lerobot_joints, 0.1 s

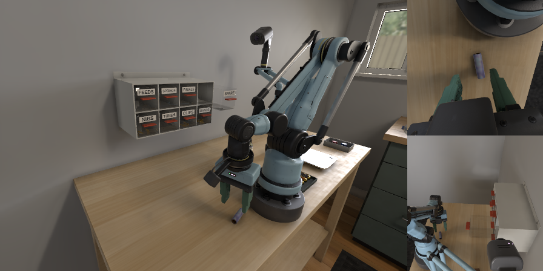R joints -37 -24 132 -4 98 157, 130 81 60, -8 -14 -99, -86 50 0, 48. Camera 199 506 399, 5 -93 -35, -100 -8 5
{"j1.pos": -37.0, "j2.pos": -24.2, "j3.pos": 131.9, "j4.pos": -3.6, "j5.pos": 98.2, "j6.pos": 157.0, "grip.pos": 51}

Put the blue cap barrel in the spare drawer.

{"j1.pos": -37.3, "j2.pos": -23.4, "j3.pos": 133.3, "j4.pos": -3.6, "j5.pos": 98.5, "j6.pos": 157.3, "grip.pos": 51}
